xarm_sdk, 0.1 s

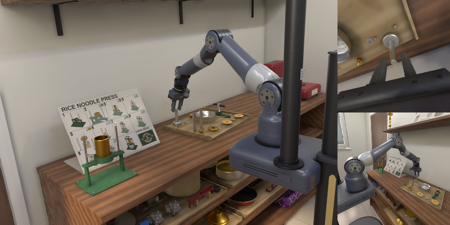R 738 -140 108, 34 -4 -94, 13 99 0, 34. Base. Camera -468 1009 597, 71 -64 -29, -68 -73 -7
arm.set_servo_cartesian([737.6, -139.8, 107.7, 179.8, 20.3, 172.2])
arm.set_gripper_position(264)
base.move(0.0, 0.0, 0.0)

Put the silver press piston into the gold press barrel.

arm.set_servo_cartesian([737.3, -139.9, 108.1, 179.8, 20.3, 172.2])
arm.set_gripper_position(56)
